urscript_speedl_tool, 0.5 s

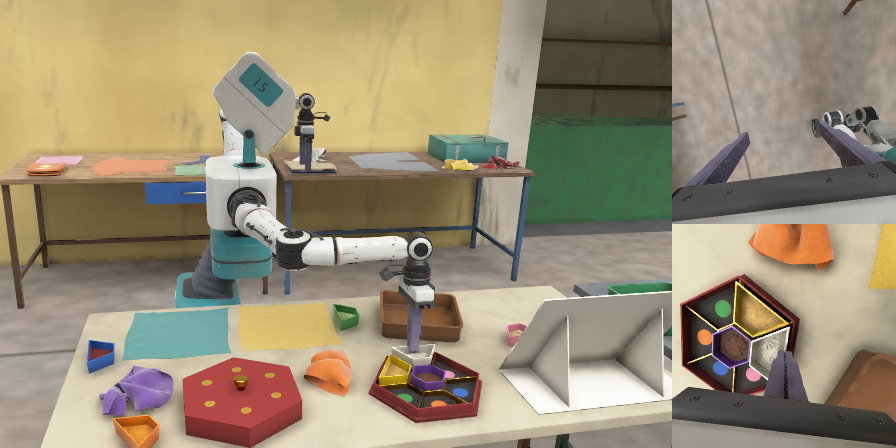R 221 746 1373, 2 100 -8, -21 8 97, 2. L -108 521 2440, 0 100 0, 21 0 -98, 128. Base. Camera 1606, 1 30 95, 100 -4 0

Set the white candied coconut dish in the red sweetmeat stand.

speedl(in_tool([0.000, 0.002, 0.029, 0.00, 0.00, 0.00]), a=5) # right
rq_move(254) # right
speedl(in_tool([0.000, 0.000, 0.000, 0.00, 0.00, 0.00]), a=5) # left
rq_move(0) # left
set_base([0.000, 0.000, 0.000])
